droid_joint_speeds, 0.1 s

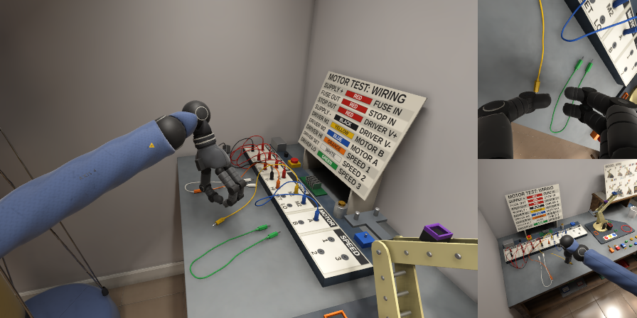R joints 13 21 -25 103 7 -104 76, 729 -294 86, 17 -34 -93, 46 -80 38, 20, tips 0 -22 158, 15 20 160, -15 20 160. Torso joints 933. Base. Camera 543 -840 538, 34 81 -47, 92 -39 0

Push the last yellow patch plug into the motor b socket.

[-0.12, -0.57, 0.74, -0.13, 0.69, -0.18, -1.29, 0.87, 0.000, 0.000, 0.000, 0.000, 0.000, 0.000, 0.000, 0.000, 0.000, 0.001, 0.000, 0.000, 0.00]
